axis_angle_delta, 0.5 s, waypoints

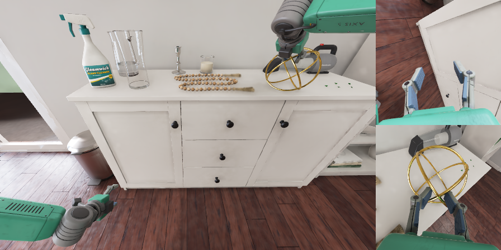R 703 -397 792, 56 -60 -58, -73 -69 0, 29. L 436 331 276, 73 -1 -68, 68 -1 73, 65. Base. Head 0 36. Camera 130 1 896, 81 0 -59, 0 -100 0

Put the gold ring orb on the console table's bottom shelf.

right position: -0.4 0.7 3.7; rotation: 0.83 0.55 -0.10 0.3; gripper: 0.0
left position: 0.0 0.0 0.0; rotation: -0.22 -0.93 -0.28 0.6
base: 0.0 0.0 0.0
